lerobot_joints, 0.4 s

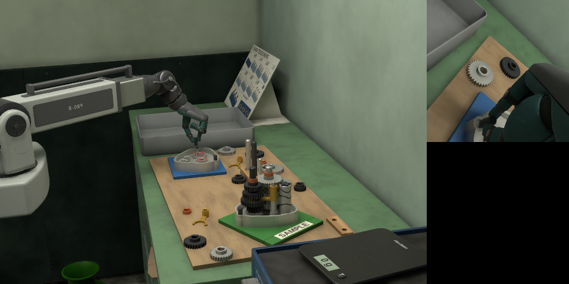R joints -34 89 79 -22 -61 40, 615 330 89, -4 -1 -100, 100 0 -4, 0, tips 16 35 122, 18 56 121, 7 33 70, -8 29 64, -17 31 57. Torso joints 680. Base. Camera 305 -1556 695, 18 93 -31, 98 -20 -4
{"j1.pos": -34.3, "j2.pos": 89.3, "j3.pos": 78.8, "j4.pos": -21.9, "j5.pos": -61.4, "j6.pos": 40.3, "grip.pos": 0, "thumb_x.pos": 16.1, "thumb_y.pos": 35.4, "thumb_z.pos": 122.1, "index_x.pos": 18.2, "index_y.pos": 55.7, "index_z.pos": 121.1, "middle_x.pos": 6.7, "middle_y.pos": 32.6, "middle_z.pos": 69.8, "ring_x.pos": -7.7, "ring_y.pos": 28.9, "ring_z.pos": 64.5, "little_x.pos": -16.9, "little_y.pos": 30.5, "little_z.pos": 56.7, "t1.pos": 679.6, "forward.pos": 0.0, "left.pos": 0.0, "turn_left.pos": 0.0}

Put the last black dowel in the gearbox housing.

{"j1.pos": -34.2, "j2.pos": 88.6, "j3.pos": 87.8, "j4.pos": -21.7, "j5.pos": -62.0, "j6.pos": 39.9, "grip.pos": 0, "thumb_x.pos": 20.2, "thumb_y.pos": 53.6, "thumb_z.pos": 114.9, "index_x.pos": 19.6, "index_y.pos": 40.3, "index_z.pos": 115.1, "middle_x.pos": 6.7, "middle_y.pos": 32.7, "middle_z.pos": 69.5, "ring_x.pos": -8.1, "ring_y.pos": 28.3, "ring_z.pos": 63.5, "little_x.pos": -16.3, "little_y.pos": 30.5, "little_z.pos": 57.4, "t1.pos": 679.7, "forward.pos": 0.1, "left.pos": -0.1, "turn_left.pos": 0.0}
